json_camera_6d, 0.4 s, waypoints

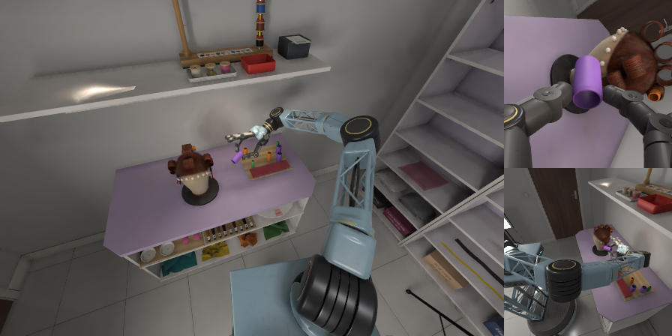R -54 -83 1010, -72 69 -6, -62 -69 -37, 30, tips 0 -28 176, 30 97 176, 0 25 178, -30 106 172. Base. Camera 938, 0 -67 -74
{"arm": {"position": [-0.054, -0.083, 1.010], "rotation": [0.296, 0.231, -0.927, -0.623, -0.689, -0.371], "gripper": 0.030, "thumb": [0.000, -0.028, 0.176], "index": [0.030, 0.097, 0.176], "middle": [0.000, 0.025, 0.178], "ring": [-0.030, 0.106, 0.172]}, "base": [0.000, 0.000, 0.000]}

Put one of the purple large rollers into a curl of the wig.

{"arm": {"position": [-0.153, -0.055, 0.936], "rotation": [0.067, 0.050, -0.996, -0.389, -0.918, -0.072], "gripper": 0.015, "thumb": [0.000, -0.016, 0.172], "index": [0.030, 0.097, 0.176], "middle": [0.000, 0.007, 0.171], "ring": [-0.030, 0.108, 0.170]}, "base": [0.000, 0.000, 0.000]}
